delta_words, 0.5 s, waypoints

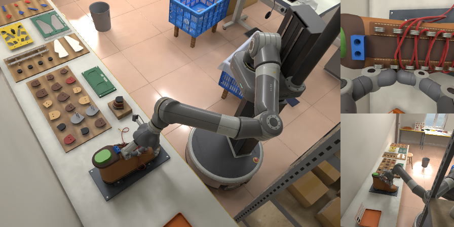R -114 950 436, -52 80 -29, 62 59 51, 0, tips 0 -12 158, 30 124 157, 0 8 160, -30 124 157. Base. Camera 1128, 4 82 57, 100 -5 0

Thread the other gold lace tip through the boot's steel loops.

R right 5 up 2 near 6 tipaway 1 tipright 2t500502499i500485511m500497498r500485512 B500500500
